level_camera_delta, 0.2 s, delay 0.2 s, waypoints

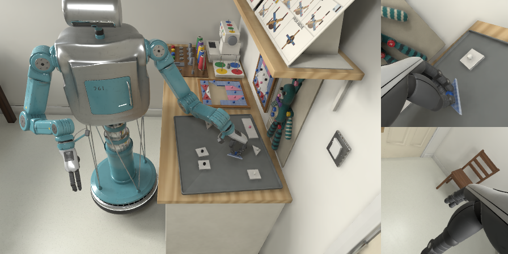R -420 940 694, 0 100 0, 30 0 -95, 96, tips 15 -12 123, 21 106 124, 4 106 125. L 273 918 855, -1 100 0, -100 -1 -7, 6, tips 15 -36 124, 24 -56 126, 6 -58 126. Base. Camera 986, 4 67 74, 100 -6 0

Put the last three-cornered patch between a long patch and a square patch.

R500500500500500500500 L488498621500563500494t501494498i499503499m500503499 B500500500
